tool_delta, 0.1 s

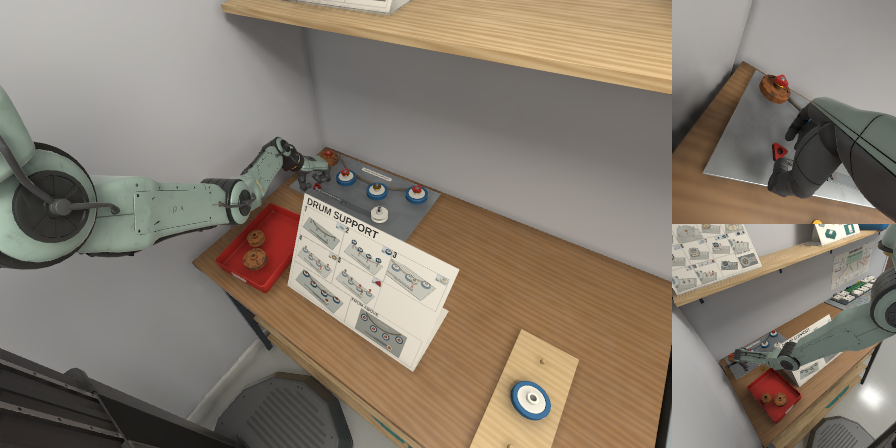R -162 830 909, -1 100 0, 79 1 61, 21, tips 22 29 128, 22 84 130, 8 52 89, -13 49 80. Base. Camera 855, -8 76 65, 99 10 0

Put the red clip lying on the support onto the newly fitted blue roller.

R500500514500500502501t500500501i500500500m500500500r500500500 B500500500
